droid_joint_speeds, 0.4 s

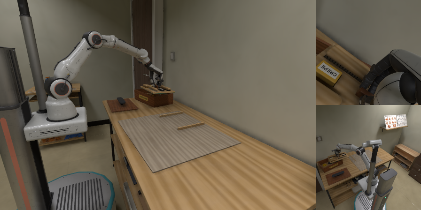R joints -22 34 73 -33 47 22, 782 261 189, 0 -2 -100, 100 1 0, 8, tips 21 52 176, 34 81 178, 8 81 178, -15 61 80, -31 59 72. Torso joints 478. Base. Camera 206 -1053 440, 40 87 -29, 91 -41 1

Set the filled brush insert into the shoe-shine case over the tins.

[-0.18, 0.42, -0.66, 0.17, 0.21, -0.40, 1.00, 0.000, 0.000, 0.000, 0.000, 0.000, 0.000, 0.000, 0.000, 0.000, 0.000, 0.000, 0.000, 0.000, 0.000, 0.000, 0.000, 0.000, 0.000, 0.000]
